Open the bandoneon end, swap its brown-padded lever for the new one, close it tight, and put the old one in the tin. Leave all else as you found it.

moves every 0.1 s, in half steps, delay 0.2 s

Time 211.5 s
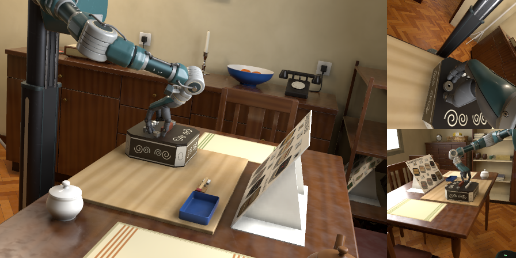C516 R480609609500600499422501563031t516524624i524570626m506570625r490540562l478540557e429536577

R500492503500620497500r500500502
R498494501500618497500r500500502e402496449
R503496500502614496500r500500502l501500501
R505500503500600497500m499501501
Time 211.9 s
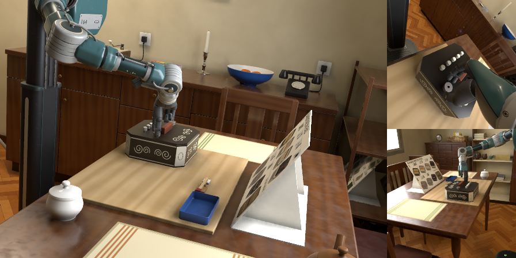C516 R479608609499600499500501600030t515524624i524570625m508569625r490540564l478540558e411538565

R501500504500586497500l500499501
R498498504500576497500
R495500504500574497500e458518496
R497502505502574499500e454552510
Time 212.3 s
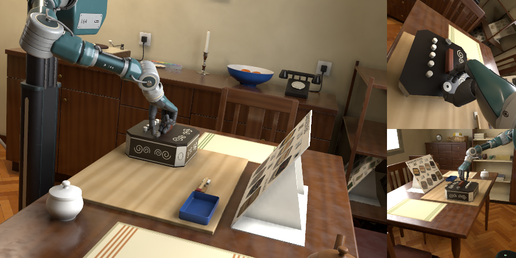C516 R480608609499600499566501576031t515524624i524569625m506570625r490540566l479539559e396535558

R498504504500574500500e454578526
R500502503499582498500e459598545
R498504501499594498500e471600556
R497506500499606498500t500504500i500496500m500496500
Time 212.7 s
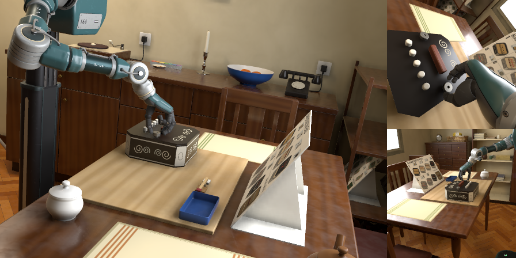C516 R480608609500600500595500530031t515524624i524569625m506570625r490540566l478539560e387544559

R498504501497614500500t500505500i500495500m500495500
R498504501497614500500i500495500m500495500
R498502504497600500500t500499500i500495500m500494500e548558575
R497502503498578501500i500495500m500495500
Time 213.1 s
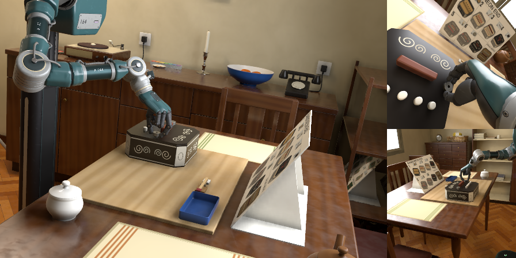C516 R480609608500600501589500454024t515526625i524566626m506566626r490540566l478539560e385564573

R497500503498542501500i500495500m500494500
Ri500494500m500494500
Ri500499500m500494500
Rt501508498i499497498m500497498
